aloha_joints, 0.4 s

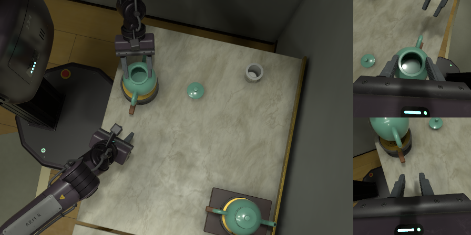R joints 59 75 -80 132 -45 -5 -117, 367 -115 136, 16 57 -81, 96 -27 0, 30. L joints 31 61 -44 134 -60 -13 -114, 367 69 167, 18 -62 -76, -96 -27 -1, 59. Torso joints 766. Base. Camera 559 -279 1393, -4 19 -98, 97 22 1
[0.544, 1.068, -0.775, 2.337, -1.054, -0.221, -1.983, 0.54, 1.025, 1.312, -1.401, 2.303, -0.790, -0.083, -2.051, 0.28, 0.766, 0.000, 0.000, 0.000]

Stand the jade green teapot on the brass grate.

[0.517, 1.088, -0.781, 2.335, -1.031, -0.199, -2.031, 0.45, 1.025, 1.312, -1.401, 2.303, -0.790, -0.084, -2.050, 0.28, 0.766, 0.000, 0.000, 0.000]
